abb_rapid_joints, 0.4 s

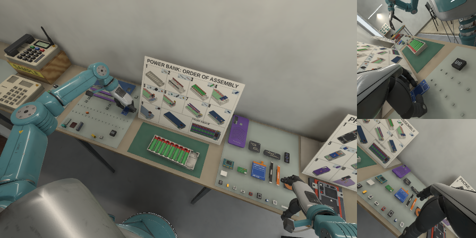R joints 8 59 36 130 67 -99 19, 400 -430 1006, 0 0 -100, 100 0 0, 96, tips 15 -12 123, 21 106 124, 4 106 125. L joints 90 39 -82 55 117 -81 -82, 585 268 897, 1 4 -100, 7 100 4, 14, tips 17 -26 107, 17 -66 108, 6 -44 65. Torso joints 253. Base. Camera 202 -95 1620, 50 13 -86, 33 -94 5
T_ROB_R: MoveAbsJ [7.9,59.2,36.2,129.7,67.4,-99.5,18.7], vmax, fine, tool0;
T_ROB_R: g_MoveTo 96.0;
T_ROB_R: Set_thumb [15.0,-12.0,123.1];
T_ROB_R: Set_index [21.2,105.6,124.2];
T_ROB_R: Set_middle [4.1,106.3,125.3];
T_ROB_L: MoveAbsJ [90.3,39.4,-82.1,55.1,117.3,-81.1,-82.2], vmax, fine, tool0;
T_ROB_L: g_MoveTo 13.8;
T_ROB_L: Set_thumb [17.0,-26.4,106.8];
T_ROB_L: Set_index [17.3,-66.0,107.9];
T_ROB_L: Set_middle [6.3,-44.4,64.7];
Set_torso [252.9];
Set_base [0.0,0.0,0.0];

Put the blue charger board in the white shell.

T_ROB_R: MoveAbsJ [8.1,59.4,36.3,129.7,67.5,-99.6,18.8], vmax, fine, tool0;
T_ROB_L: MoveAbsJ [94.9,43.0,-86.1,83.9,110.9,-73.7,-58.5], vmax, fine, tool0;
T_ROB_L: g_MoveTo 0.0;
T_ROB_L: Set_thumb [17.0,-29.5,105.3];
T_ROB_L: Set_index [17.7,-61.5,106.3];
T_ROB_L: Set_middle [6.3,-44.6,64.4];
Set_torso [251.9];
Set_base [0.1,-0.1,0.0];
